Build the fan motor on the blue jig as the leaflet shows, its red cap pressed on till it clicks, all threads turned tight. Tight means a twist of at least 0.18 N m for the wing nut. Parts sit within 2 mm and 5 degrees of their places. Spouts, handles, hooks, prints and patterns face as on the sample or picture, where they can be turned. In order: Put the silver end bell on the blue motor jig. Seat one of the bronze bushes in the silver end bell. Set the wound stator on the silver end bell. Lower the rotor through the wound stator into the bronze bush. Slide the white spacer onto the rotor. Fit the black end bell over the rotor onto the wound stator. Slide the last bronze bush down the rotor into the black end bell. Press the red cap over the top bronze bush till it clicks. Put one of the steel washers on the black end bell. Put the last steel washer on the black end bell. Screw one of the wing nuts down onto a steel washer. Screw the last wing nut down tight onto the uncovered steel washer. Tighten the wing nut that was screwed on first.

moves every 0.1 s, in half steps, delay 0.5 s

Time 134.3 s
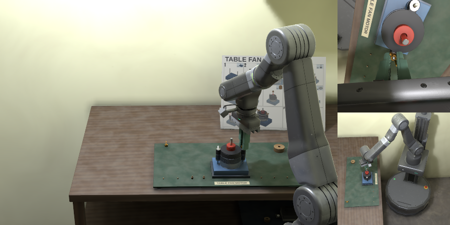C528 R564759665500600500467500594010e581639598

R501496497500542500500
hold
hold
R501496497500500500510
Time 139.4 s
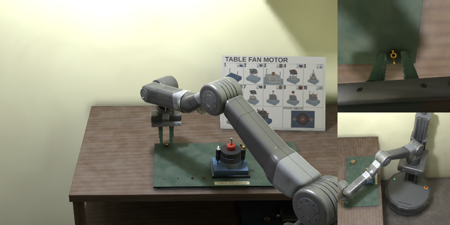C528 R497780708500600500400500492026e540692631

hold
hold
hold
hold
hold
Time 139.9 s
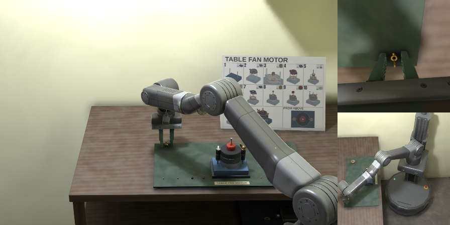C528 R497781708500600500400500492026e540692631

hold
R504482495502498499500
R510468490502492499500
R521460480500478500500
R529462470500464500500
R533464468500452500500
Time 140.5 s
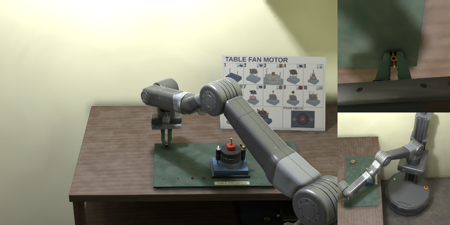C528 R497782708500600500400500492011e540692631

R533466468499442498500
R531470469499440498500
R530472468500438500500
R532474467500438500500
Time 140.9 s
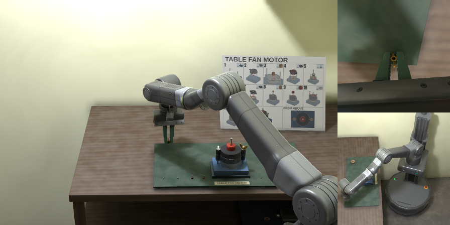C528 R500776705500600500402500481011e542687629

R535474467500438500500
R535476467500438500500
R535476467499438498500
R532476467499440498500
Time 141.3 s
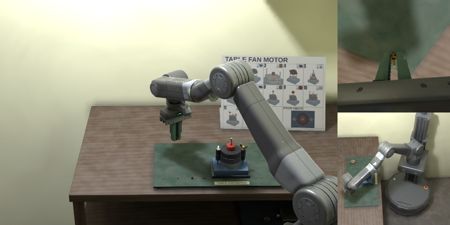C528 R507769699500600500418500442011e546675624

R532476467500440500500
R535476467500438500500
R536478466500438500500
R535478467500438500500
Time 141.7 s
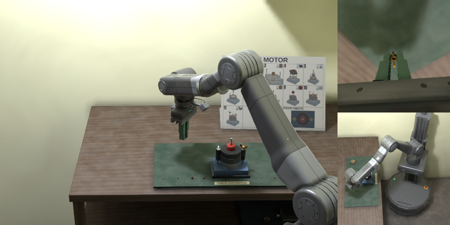C528 R514764692500600500454500411011e552665619

R534478466500438500500
R535480465500438500500
R535482465500438500500
R536482466499440498500
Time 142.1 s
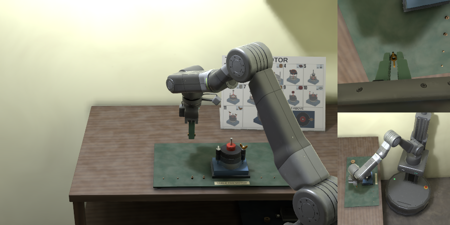C528 R521759685500600500498500400011e557657613

R535482465501440497500
R534484466500440500500
R534486466500446500500
R536490466500456500500
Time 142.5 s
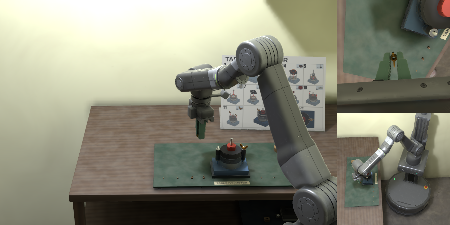C528 R527756679500600500538500407011e562650607

R535494465500468500500
R527502474500482500500
R515508485500492500500
R507508492
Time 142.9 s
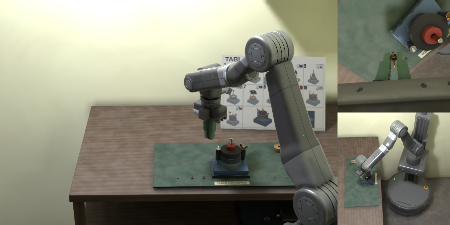C528 R536752672500600500578500437011e568644601

R503502496
hold
hold
hold
